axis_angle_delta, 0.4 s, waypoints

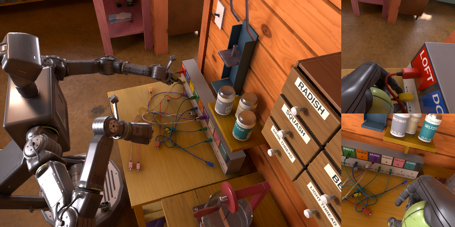R 400 -220 253, 9 37 -93, 97 -23 0, 12, tips 15 28 124, 15 66 125, 7 44 74, -10 40 66, -22 40 59. L 690 201 53, 71 -17 -68, 11 -93 35, 4, tips 13 -33 124, 16 -61 125, 7 -44 69, -10 -41 60, -22 -40 55. Base. Camera 326 -817 1125, 18 60 -78, 96 -28 1

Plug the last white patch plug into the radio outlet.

right thumb: -0.1 0.0 0.0; index: 0.0 0.0 0.0; middle: 0.0 0.0 -0.1; ring: 0.0 0.0 0.0; little: 0.0 0.0 0.0
left position: -0.2 0.0 0.2; rotation: -0.29 -0.79 -0.54 0.2; gripper: 1.4; thumb: 0.2 0.6 0.1; index: -0.2 -0.5 0.0; middle: 0.0 -0.1 0.4; ring: 0.0 0.1 0.3; little: 0.0 0.0 0.4
base: 0.0 0.0 0.0
